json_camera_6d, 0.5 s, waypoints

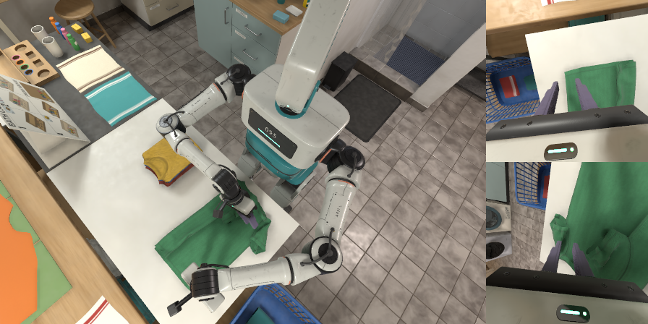R 31 231 914, 34 66 66, -71 -28 65, 29. L -140 415 777, -20 51 84, -70 -67 24, 43. Base. Camera 980, 7 -44 -90
{"right": {"position": [0.031, 0.231, 0.914], "rotation": [-0.619, 0.692, -0.372, -0.705, -0.282, 0.650], "gripper": 0.029}, "left": {"position": [-0.140, 0.415, 0.777], "rotation": [-0.680, 0.543, -0.494, -0.705, -0.669, 0.235], "gripper": 0.043}, "base": [0.000, 0.000, 0.000]}

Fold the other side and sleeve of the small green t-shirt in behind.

{"right": {"position": [0.035, 0.235, 0.909], "rotation": [-0.591, 0.707, -0.388, -0.640, -0.118, 0.759], "gripper": 0.033}, "left": {"position": [-0.140, 0.415, 0.777], "rotation": [-0.680, 0.543, -0.493, -0.705, -0.669, 0.236], "gripper": 0.043}, "base": [0.000, 0.000, 0.000]}
